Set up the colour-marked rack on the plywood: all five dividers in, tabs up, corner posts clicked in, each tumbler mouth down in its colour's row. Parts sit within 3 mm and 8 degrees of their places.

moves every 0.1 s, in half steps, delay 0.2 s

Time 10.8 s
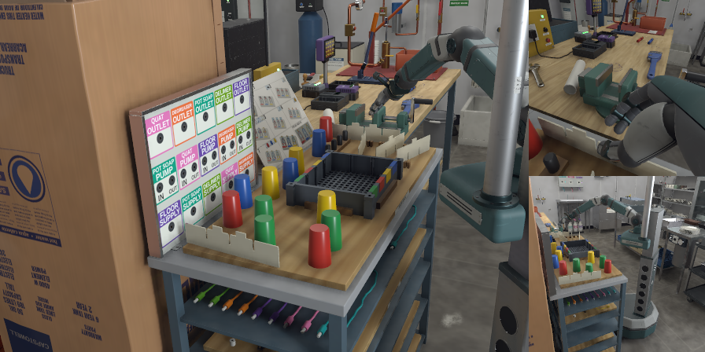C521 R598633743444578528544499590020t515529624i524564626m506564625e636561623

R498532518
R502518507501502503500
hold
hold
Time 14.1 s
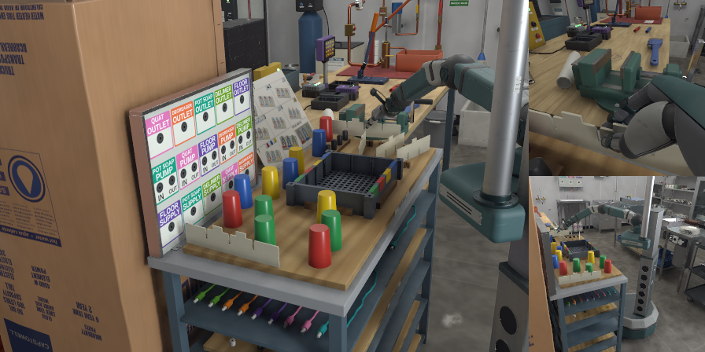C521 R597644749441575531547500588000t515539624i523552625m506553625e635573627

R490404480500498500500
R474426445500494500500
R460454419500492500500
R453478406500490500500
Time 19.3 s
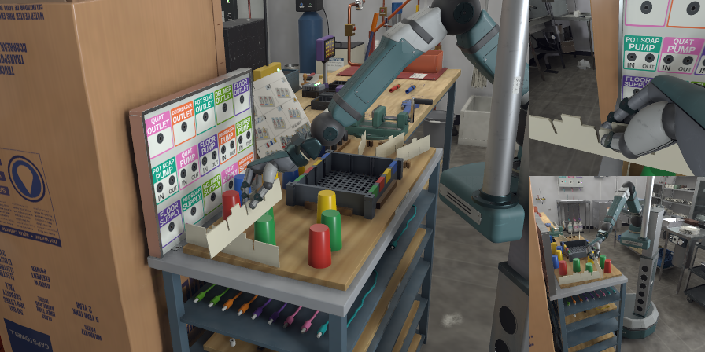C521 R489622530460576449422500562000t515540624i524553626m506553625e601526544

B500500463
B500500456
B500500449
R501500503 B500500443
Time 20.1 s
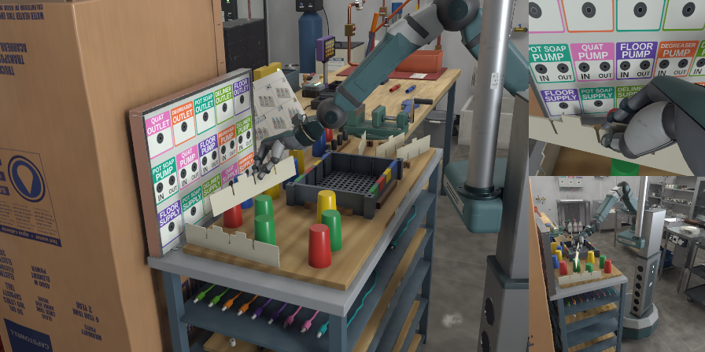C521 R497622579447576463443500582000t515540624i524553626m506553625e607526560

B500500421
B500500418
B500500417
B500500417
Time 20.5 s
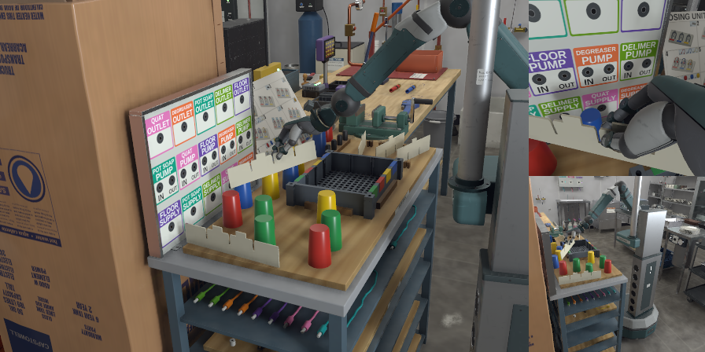C521 R510622611441576475461500592000t515540624i524553626m506553625e613526568

B500500417
R502498501 B500500417
B500500418
B500500419
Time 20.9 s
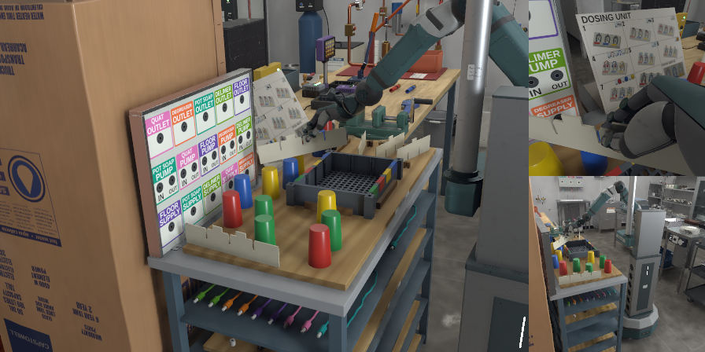C521 R538622649436576492488500599000t515540624i524553626m506553625e626526580

B500500422
R500500500 B499500426
B499500430
B500500435
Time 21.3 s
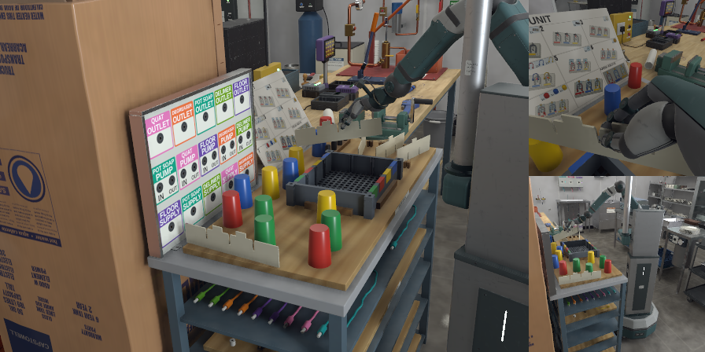C521 R569622674436576508512500599000t515540624i524553626m506553625e638526586

B501500439
B500500446
B500500452
R499498497 B500500459
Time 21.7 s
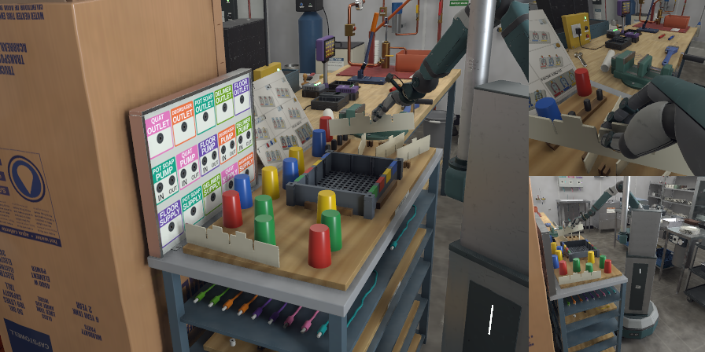C521 R597622688438576519530500595000t515540624i524553626m506553625e649526588

B500500466
R500500500 B500500473
R498500499 B500500480
R498500499 B500500488
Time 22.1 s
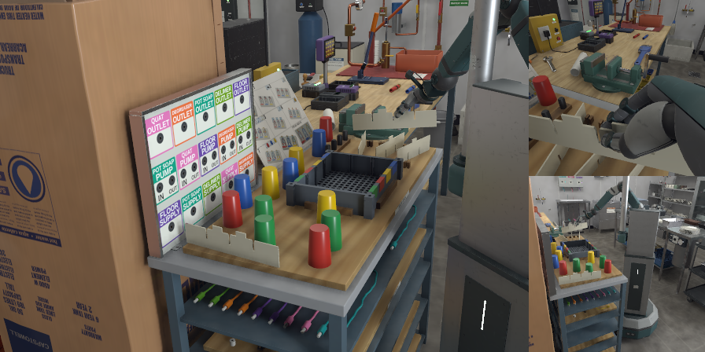C521 R612622693441576525539500592000t515540624i524553626m506553625e654526589

R498500499
hold
hold
hold
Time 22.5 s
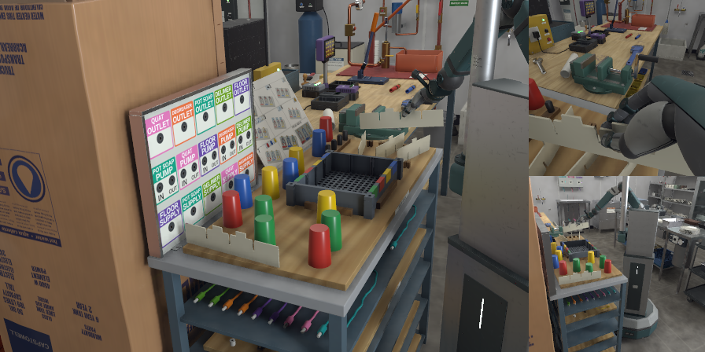C521 R617622694441576527542500591000t515540624i524553626m506553625e656526589

hold
B502500502
B506500507
B512500515
B519500523
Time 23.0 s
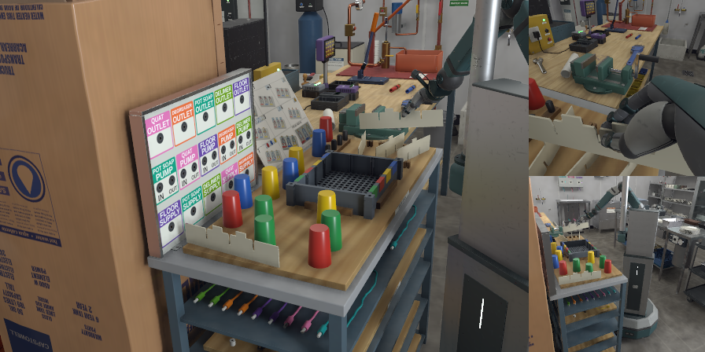C521 R617622694441576527542500591000t515540624i524553626m506553625e656526589

R500500500 B525501531
B531501538
R498500499 B537501544
B542502550
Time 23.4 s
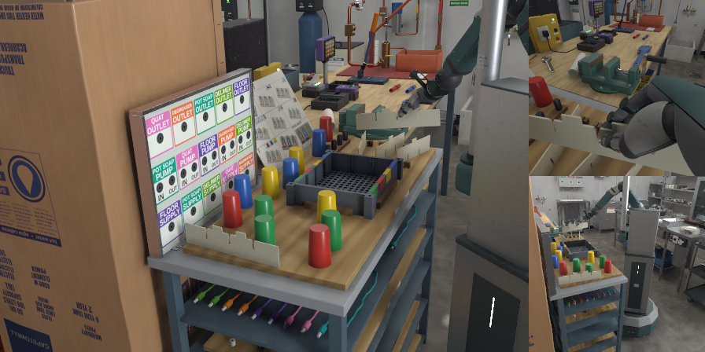C521 R612622694439576522534500594000t515540624i524553626m506553625e661526594

B547503557
R498498499 B551503561
B555503565
R500500500 B559504570
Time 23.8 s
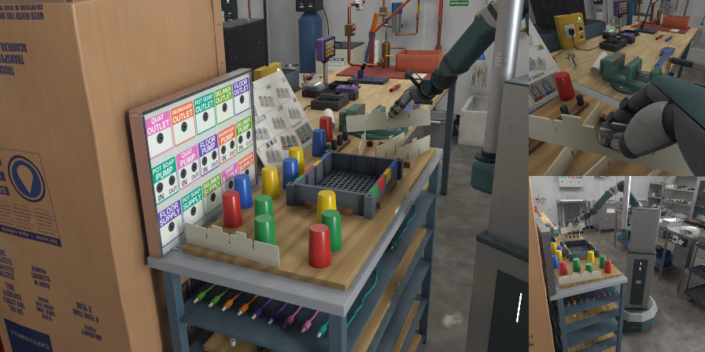C521 R604622694437576512519500598000t515540624i524553626m506553625e668526602

B562504574
B565505577
R500500500500500500500 B568505580
B569505581
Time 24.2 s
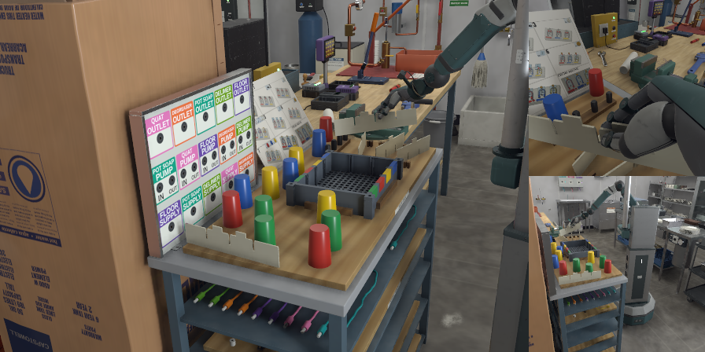C521 R593622691435576498498500600000t515540624i524553626m506553625e675526616

B569506582
B570506584
B570506582
B569506580
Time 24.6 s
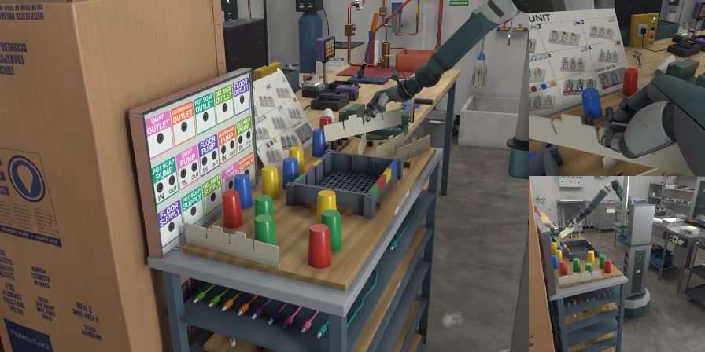C521 R582622686437576484476500597000t515540624i524553626m506553625e679526629

B567506579
B566505577
B563505573
B561505571
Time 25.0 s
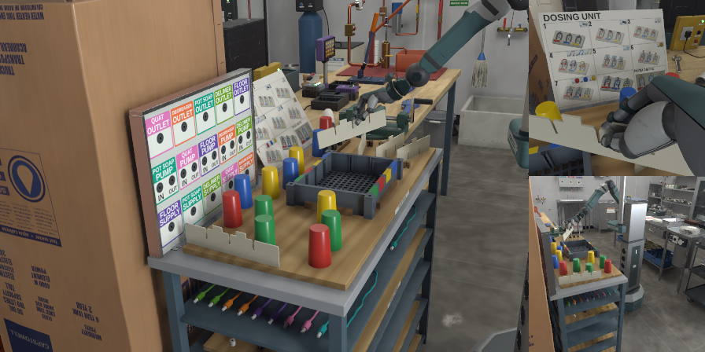C521 R571622676444576467449500586000t515540624i524553626m506553625e679526650

B557504567
B553504561
B549504557
B544503551
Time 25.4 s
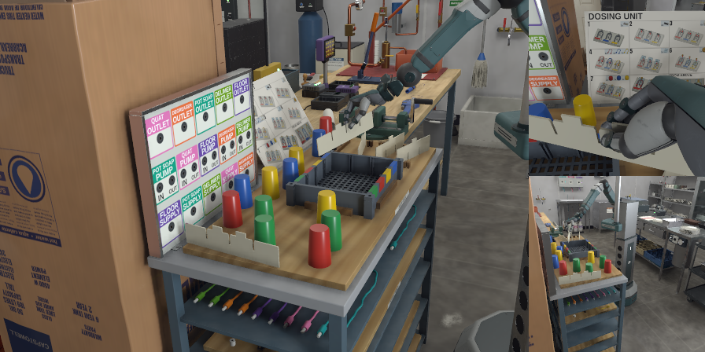C521 R564622667453576456432500574000t515540624i524553626m506553625e676526664

B538503543
R500498500 B533502537
B527502529
B521502521
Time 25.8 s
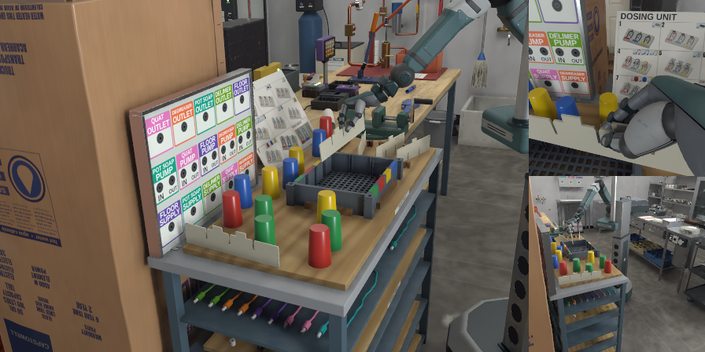C521 R561622659460576449421500562000t515540624i524553626m506553625e672526673

R502500501 B516501515
R502500501 B510501508
hold
hold
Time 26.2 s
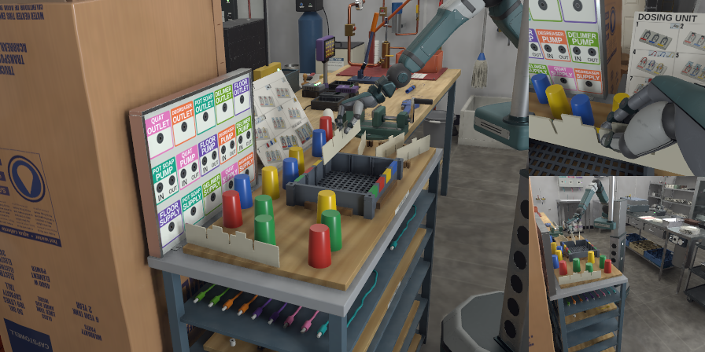C521 R560622656463576447418500557000t515540624i524553626m506553625e670526677

hold
hold
hold
hold
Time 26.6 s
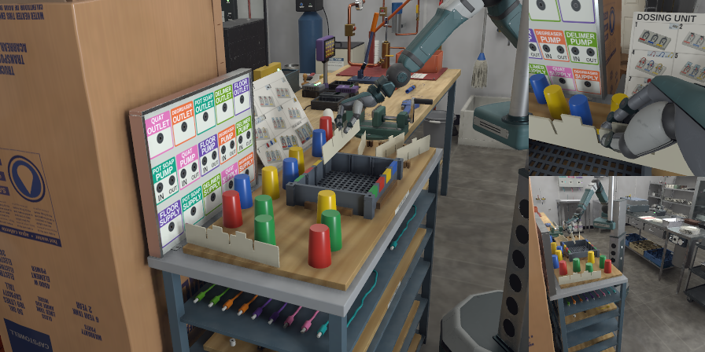C521 R560622657463576447418500557000t515540624i524553626m506553625e670526678

hold
hold
hold
R491500476498496506500
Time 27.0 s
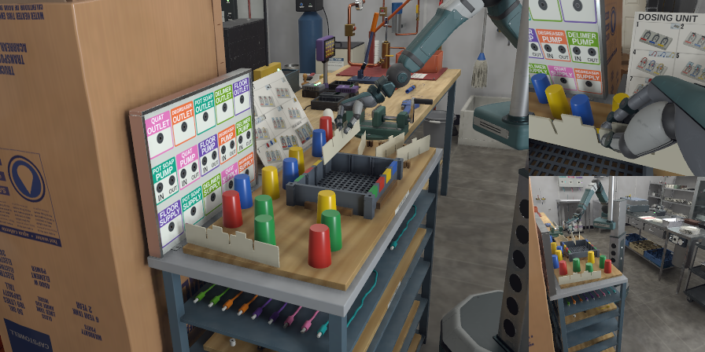C521 R560622657464576447417500556000t515540624i524553626m506553625e670526678

R481504449496494511500t502511496i498492497m500493496
R476522435494492513500
R476540433493492515500
R484550454
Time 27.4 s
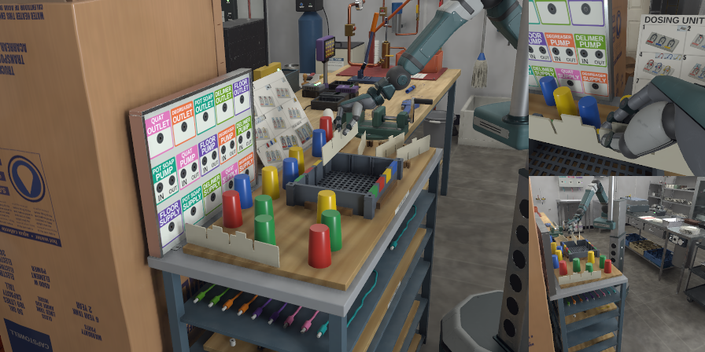C521 R557623650461573444416497554000t516539624i524552626m507553625e666529675

R494550479498498506500
R499530496
R502510501
hold
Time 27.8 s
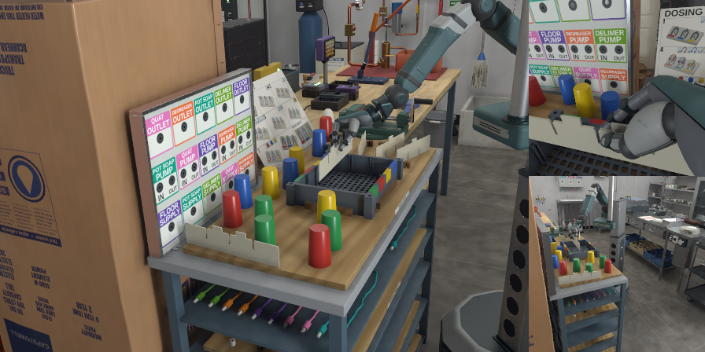C521 R554633642459570441414493551000t516539624i524552626m507552625e660537671

hold
hold
hold
R501500498
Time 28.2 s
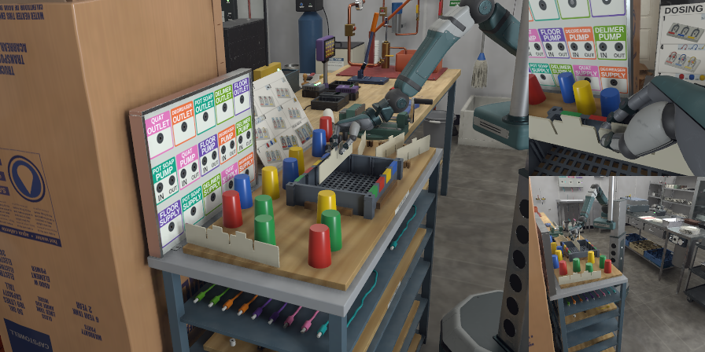C521 R554634642459570441414493551000t516539624i524552626m507552625e660537671

R499504497t502512496i498494498
R498512499
R500516500
R501512498
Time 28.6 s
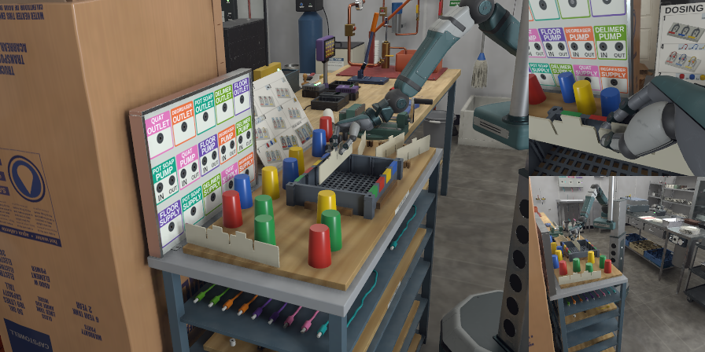C521 R554634641459569441414493551000t516539624i524552626m507552625e659537671

R499504496500498500500
R499500496
hold
R502502501500500500500
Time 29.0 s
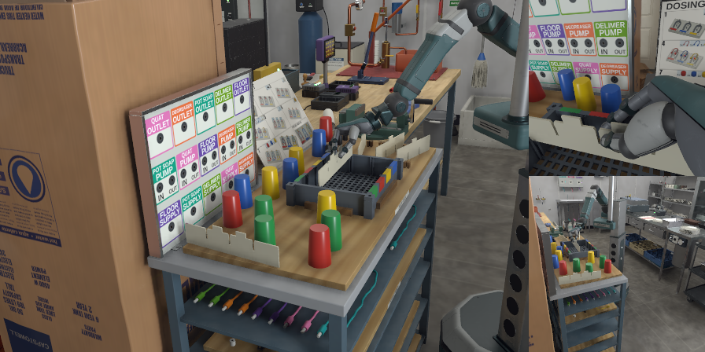C521 R553636641459570441414493551000t516539624i523553626m507552625e658539671

R501504503
R501510503
R501514503
hold
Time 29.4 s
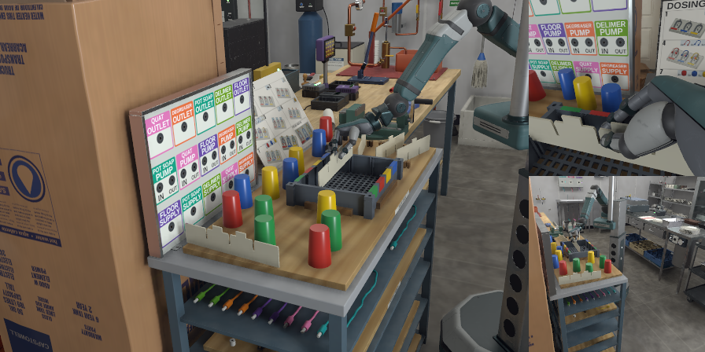C521 R553637641459570441414493551000t516539624i523553626m507552625e658539671

hold
R501500503
hold
R502498501
R502486501
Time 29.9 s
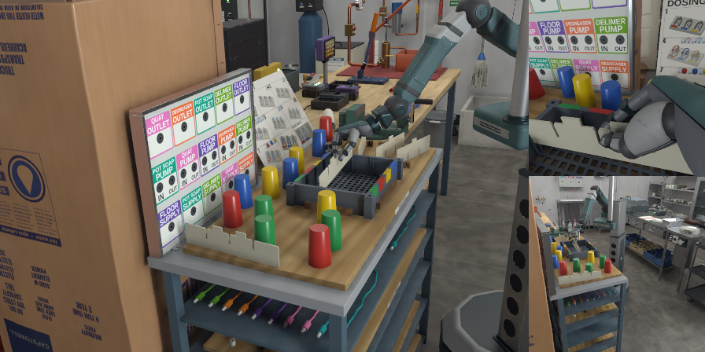C521 R553639641459570441414493551000t516539624i523553626m507552625e657540671

R501472503
R500466500
R500470500
R500482500
